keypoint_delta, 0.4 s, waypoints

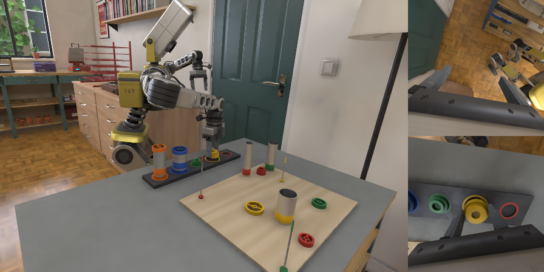R 52 382 909, 0 100 0, 49 0 87, 52. L -19 200 1507, 13 98 -12, -65 0 -76, 110. Base. Camera 427, 1 32 95, 100 -4 0

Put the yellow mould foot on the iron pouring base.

R500505497505500509495500492 L500500500 B500500500
